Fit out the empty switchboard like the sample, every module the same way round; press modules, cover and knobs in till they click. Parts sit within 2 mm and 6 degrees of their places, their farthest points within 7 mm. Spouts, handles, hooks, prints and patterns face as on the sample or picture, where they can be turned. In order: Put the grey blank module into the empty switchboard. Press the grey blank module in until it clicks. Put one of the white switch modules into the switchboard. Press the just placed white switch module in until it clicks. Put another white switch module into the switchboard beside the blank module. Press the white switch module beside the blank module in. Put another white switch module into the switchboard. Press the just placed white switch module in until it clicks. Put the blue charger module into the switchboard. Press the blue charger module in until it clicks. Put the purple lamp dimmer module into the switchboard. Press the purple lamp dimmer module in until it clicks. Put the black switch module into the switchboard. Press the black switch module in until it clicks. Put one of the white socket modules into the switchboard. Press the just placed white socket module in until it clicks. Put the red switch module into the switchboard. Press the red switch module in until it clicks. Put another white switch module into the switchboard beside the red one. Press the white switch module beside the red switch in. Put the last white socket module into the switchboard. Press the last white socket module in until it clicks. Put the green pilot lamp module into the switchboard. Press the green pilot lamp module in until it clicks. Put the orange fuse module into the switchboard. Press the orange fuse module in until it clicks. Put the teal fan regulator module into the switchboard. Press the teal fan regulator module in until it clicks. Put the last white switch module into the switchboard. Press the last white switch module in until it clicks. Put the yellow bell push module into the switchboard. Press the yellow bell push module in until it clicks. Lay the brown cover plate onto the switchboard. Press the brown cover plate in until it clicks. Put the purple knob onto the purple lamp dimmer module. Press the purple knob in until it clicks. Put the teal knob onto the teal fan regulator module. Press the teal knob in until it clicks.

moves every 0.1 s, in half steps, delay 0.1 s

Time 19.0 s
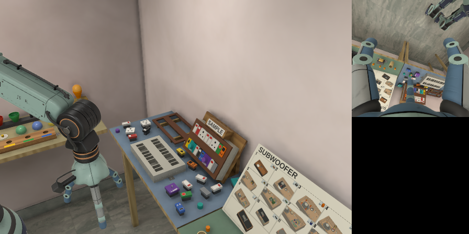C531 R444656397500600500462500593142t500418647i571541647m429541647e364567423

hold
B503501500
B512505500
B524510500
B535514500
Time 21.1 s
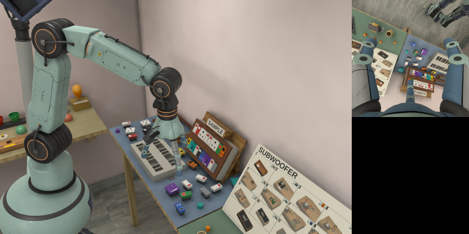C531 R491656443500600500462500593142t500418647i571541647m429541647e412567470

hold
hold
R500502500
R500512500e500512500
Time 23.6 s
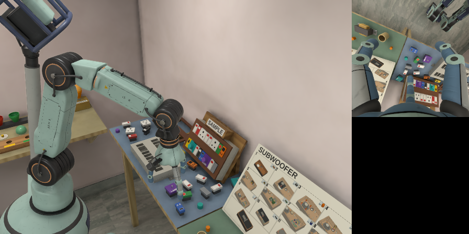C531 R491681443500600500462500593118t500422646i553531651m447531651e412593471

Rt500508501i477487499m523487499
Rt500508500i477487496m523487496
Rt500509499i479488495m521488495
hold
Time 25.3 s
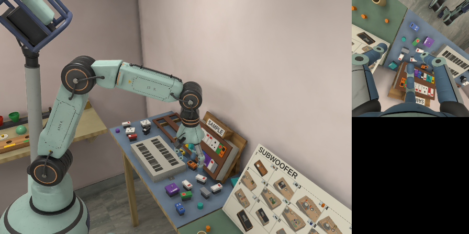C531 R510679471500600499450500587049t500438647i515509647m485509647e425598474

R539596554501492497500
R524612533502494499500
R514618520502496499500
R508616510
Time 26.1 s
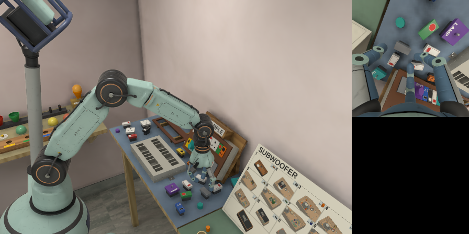C531 R520720485500600500444500583049t500438647i515509647m485509647e445613479

hold
hold
hold
R501512504500498500500
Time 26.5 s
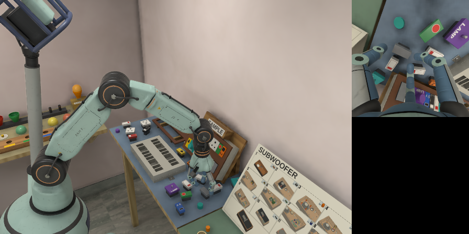C531 R520723485500600500444500583049t500438647i515509647m485509647e446614479

R502524506
R502528506
R499526503
R498516501
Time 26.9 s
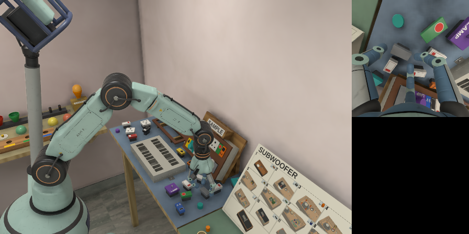C531 R521727486500600500443500582049t500438647i515509647m485509647e448616480

hold
hold
hold
Rt500513500i493496500m507496500
hold
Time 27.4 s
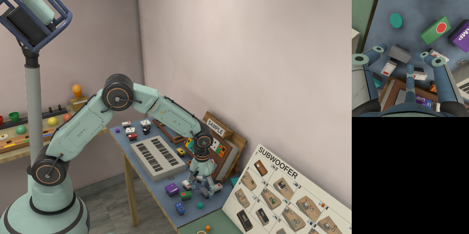C531 R520729486500600500443500582048t500439647i515509647m485509647e449616480

hold
Rt500505500
Rt500507500i495497498m505497498
Rt500510499i494495497m506495497
Rt500512499i493494496m507494496
Rt500513498i493493495m507493495
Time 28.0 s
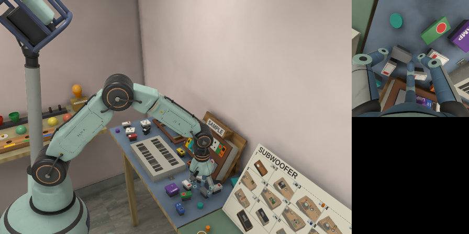C531 R520729486500600500443500582032t500450647i509506647m491506647e449616480

Rt500514499i492491495m508492495
Rt500515498i492490494m508491494
hold
hold
R500480500
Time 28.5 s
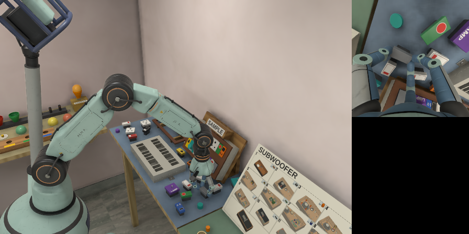C531 R520729486500600500443500582031t500450647i509506647m492506647e449616480

R497458503500504500500
R482438514500522500500
R462430528498546501500
R440448543498570501500
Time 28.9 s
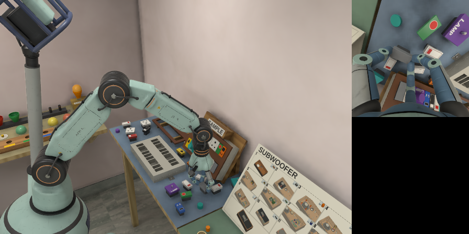C531 R519722487500600500449500586031t500450647i509506647m492506647e445612480

R428476552500586500500
R423492554500596500500
R421498555501596502500
R420500558501598502500
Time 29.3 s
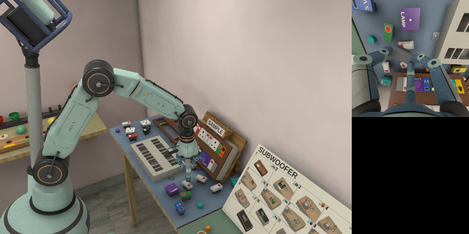C531 R505714497501600499506501600031t500450647i509506647m492506647e432604483

R422500557501596502500
R425502554500592500500
R433506548500584500500
R451514534501560502500
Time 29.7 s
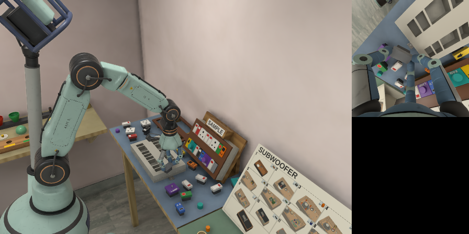C531 R488714510501600499569500572031t500450647i509506647m492506647e423599485

R473520519503534501500
R488514509503516501500
hold
R500500500
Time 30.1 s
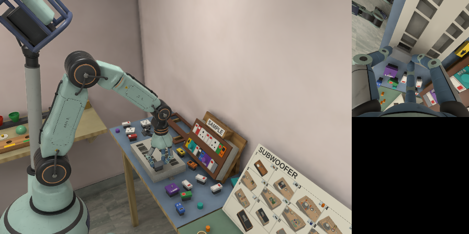C531 R480717515500600500588500547031t500450647i509506647m492506647e421598486

R502500499500500500500
hold
hold
R501504502502498499500
R500508504502496499500
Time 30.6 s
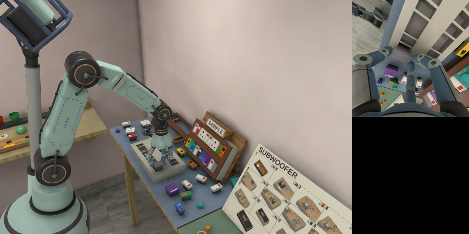C531 R481717515500600500588500547031t500450647i509506647m492506647e421598486

R500510504502496499500
R501510504
R501508502
R500506500
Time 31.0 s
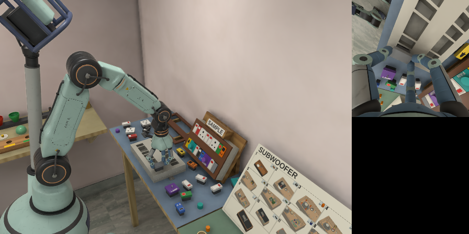C531 R481720516500600501587499549031t500450647i509506647m492506647e422598486

R500506500
hold
hold
R500502500
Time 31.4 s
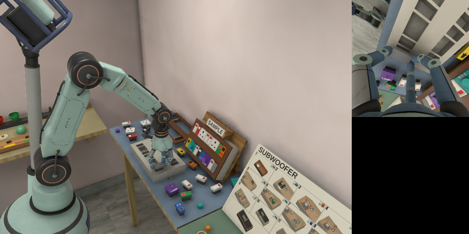C531 R481721516500600501587499549031t500450647i509506647m492506647e422599487

R500514500
R500524500503500501500
Rt500503500i500499500m499499500
R500504500t500504500i501498500m498498501
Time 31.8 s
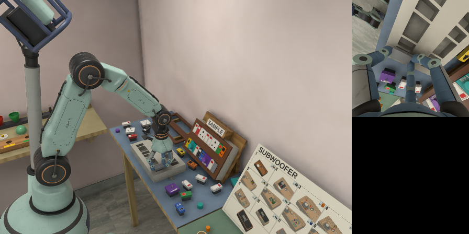C531 R481723516500600502587499549031t500450647i508506646m492506646e424600487

R500498500t500506500
Rt500509500i501496500m498496501
Rt500511499i500495499m499495500
Rt500513498i500494498m500494499
Rt500488500i506504500m496502500
Rt500478499i511506500m493504500
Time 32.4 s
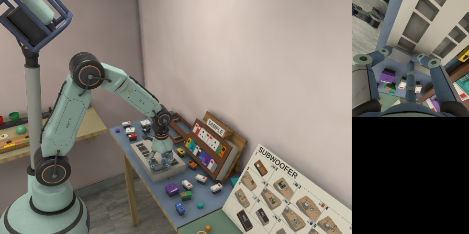C531 R481723516500600502587499549032t500449647i509506647m491506648e424600487

Rt500475496i510506499m490506500
Rt500491498i505503500m494503500
Rt500505501i499499501m499500500
Rt500510502i497498500
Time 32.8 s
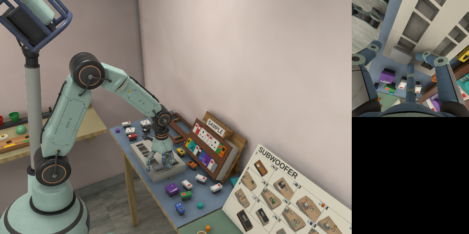C531 R481723516500600502587499549061t500427644i518511646m483510647e424600487

Rt500508502m502498500
Ri498498499m501499499
Rt500502500i499499500
hold
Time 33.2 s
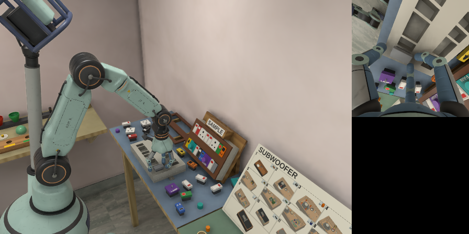C531 R481723516500600502587499549049t500438647i515509646m485509647e424600487

hold
R500482500497486499500
R500466500497466499500
R493468494499434498500
R485480484499408498500
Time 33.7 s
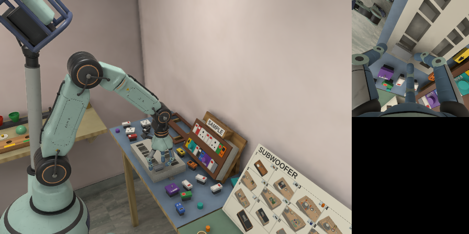C531 R481719516500600501581499559049t500438647i515509647m485509646e422598486

R479492480497394499500
R479502480497396499500
R485512484498416501500
R494520491500442500500
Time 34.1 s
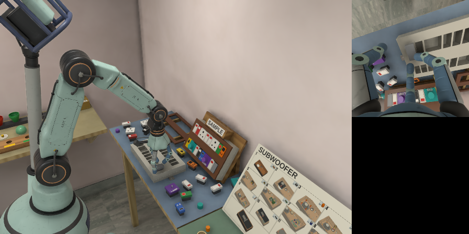C531 R477717512501600500520499598049t500438647i515509647m485509646e417596484

R499528496500470500500
R500534500
R500536500
R500538500i502501502m498502503
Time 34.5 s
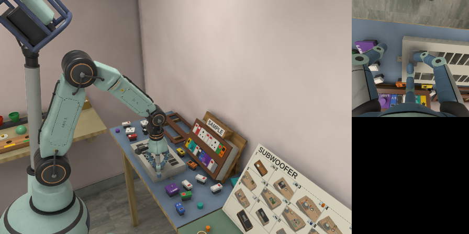C531 R476722511501600501493499600046t500438647i514508645m486507645e420597485

R499534498i503503505m497504505
R499528496i500503504m499505504
R499506496i498504504m500507504
R499486496i499505504m499508504
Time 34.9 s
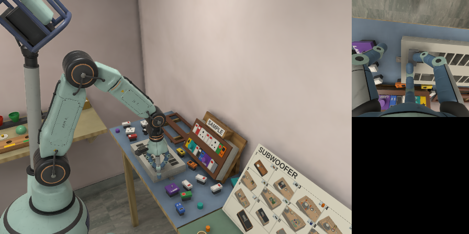C531 R476722511501600502493499600046t500438647i513507645m486507645e419597485

R499482498
Ri502499499m499497499
hold
hold
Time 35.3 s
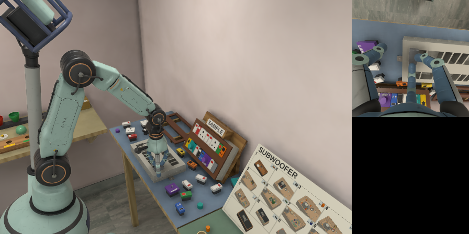C531 R476719511501600501494500600050t500438647i513511648m486513648e418596484

R516492498500490500500
R537484496500476500500
R565488491500458500500
R591494485500442500500
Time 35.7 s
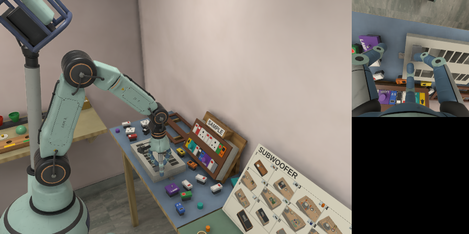C531 R479718510501600501485500599048t500438647i515509647m485508647e419597484

R609498482498432501500
R614502483498428501500
R607510483500432500500
R597518485499438498500
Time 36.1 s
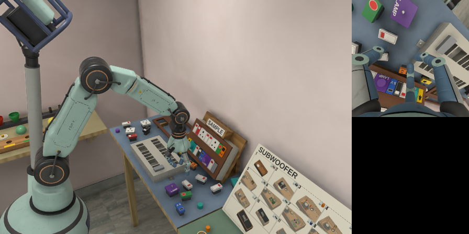C531 R504717507499600500436499577048t500438647i515509647m485508647e437607486

R565526491499458498500
R535530495501478497500
R512522497501490497500
hold
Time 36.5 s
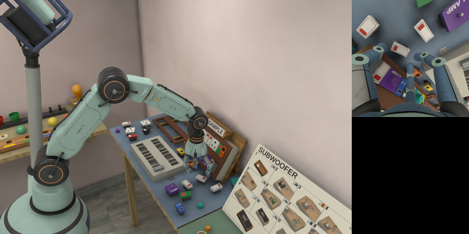C531 R516723504499600500418499558048t500438647i515509647m485508647e445614487

hold
R501498502
hold
R500502500
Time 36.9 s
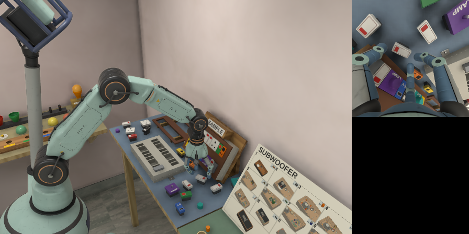C531 R516723504500600500418500557048t500438647i515509647m485508647e445614487

R500514500500502500500
R501524502
R501528504
R501526502
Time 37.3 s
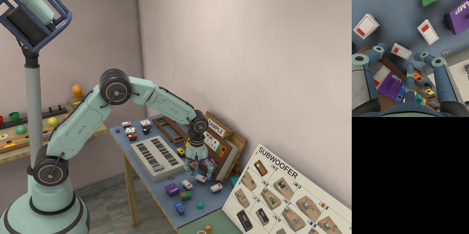C531 R516726505500600500418500558048t500438647i515509647m485508647e446615487

R498516501
R500506500
hold
hold
Rt500513500i494496500m506497500
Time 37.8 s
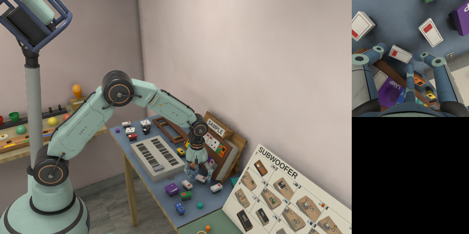C531 R516729505500600500418500558048t500438647i515509647m485508647e447616488

hold
hold
Rt500505500i497498500m503498500
Rt500507500i495496499m505496499
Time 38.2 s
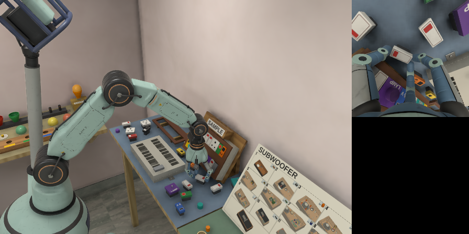C531 R517729505500600500418500558035t500448647i511507647m489507647e447616488

Rt500510499i494495497m506495497
Rt500512499i493494496m508493496
Rt500513498i492493495m508493494
Rt500514498i492492494m508492493
Rt500516498i492491493m508491493
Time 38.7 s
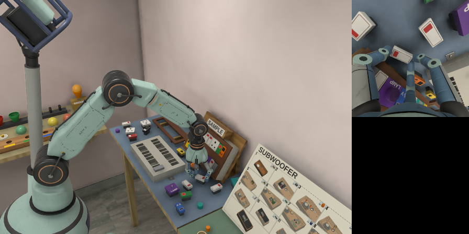C531 R517729505500600500418500558032t500450647i509506648m491506648e447616488

hold
hold
R498478501
R493452505500496500500
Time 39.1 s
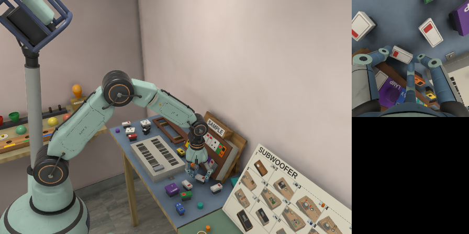C531 R517729505500600500418500558031t500450647i508506646m492506646e447616488

R473434524500480500500
R449430546500460500500
R425452566498440501500
R411480580498428501500
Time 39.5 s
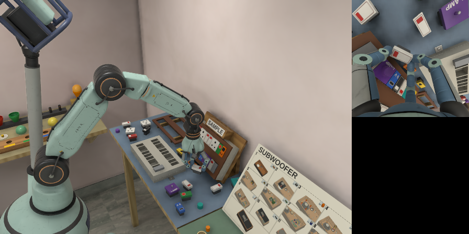C531 R511717510500600500410500545031t500450647i508506646m492506646e439609488

R406496587501422502500
R407500585501424502500
R410502581501426502500
R414506577501430502500
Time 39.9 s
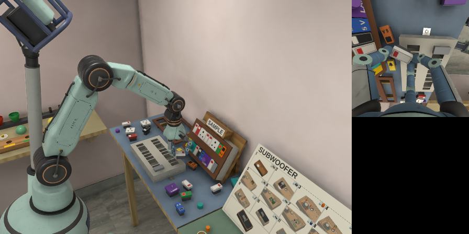C531 R491714528501600499400500491031t500450647i508506646m492506646e428603492

R440514556501452502500
R466520533501472502500
R485516512501486502500
hold
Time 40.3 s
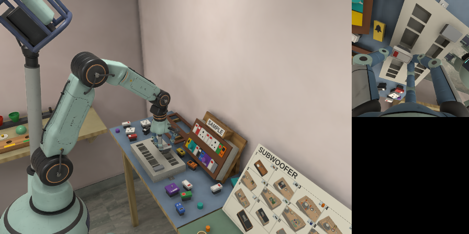C531 R477717541500600499412499453031t500450647i508506646m492506646e424602496

R500500500
hold
hold
R500504500
R499508503
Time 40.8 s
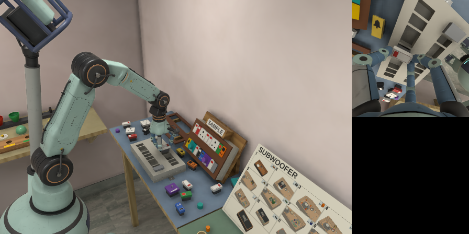C531 R477718541500600499412499452031t500450647i508506646m492506646e424602496

R499510503
R498510501
R499508498
R500506500
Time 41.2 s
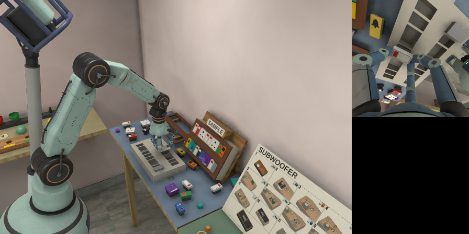C531 R477720541500600499412499452031t500450647i508506646m492506646e425603497

R500504500
hold
hold
R500516500499498498500
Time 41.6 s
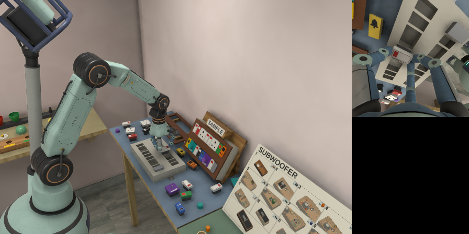C531 R477721541500600499412499452031t500450647i508506646m492506646e425603497

R500528500
R500518500498498501500t500502500i500499501m499499501
R500504500t500503500i501498502m498498502
Rt500504500i502497502m498497502
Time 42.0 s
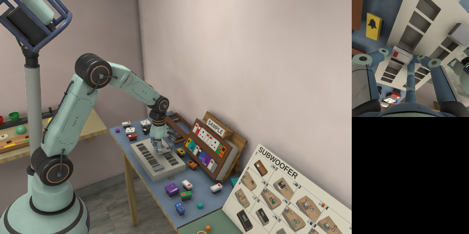C531 R477723541501600499413500451032t500449647i508507647m492506647e426604498

Rt500507500i502495501m498495501
Rt500509499i502494499m499494499
Rt500511499i501493498m499493498
Rt500495500i507499499m495497499
Rt500484500i512501500m492499500
Rt500478498i514503501m490501501
Ri514507502m489504502
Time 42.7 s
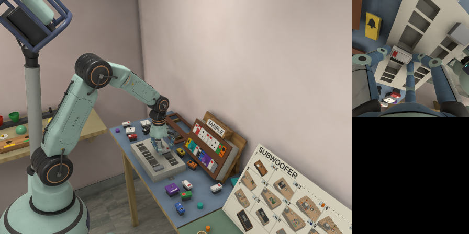C531 R477723541500600498413499451039t500443647i513506647m489505647e426604498

Rt500499500i501504502m493506503
Rt500508501i494501500m501503500
Rt500509501i492498498m505500498
Ri494498498
